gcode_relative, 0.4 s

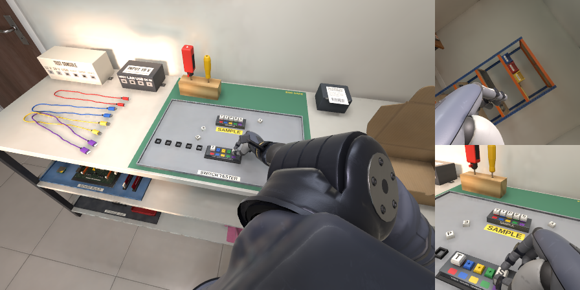R 328 -468 891, 52 19 -83, 47 -88 9, 1, tips 20 35 124, 17 58 125, 7 44 66, -10 42 59, -22 41 54. L 579 298 1396, 96 -24 13, -24 -97 -3, 96, tips 15 12 123, 21 -106 124, 4 -106 125, -13 -107 122, -28 -104 102. Base. Head -52 50. Camera 96 -59 1480, 39 -50 -77, -79 -61 0

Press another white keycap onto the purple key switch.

T1 G91 G1 X-1.6 Y0.6 Z-9.8 A-3.9 B-1.0 C5.1 S0.0
T1 M100 (middle) 0.1 1.1 -2.1
T1 M100 (ring) 0.0 0.5 -1.0
T1 M100 (little) -0.2 0.7 -1.0
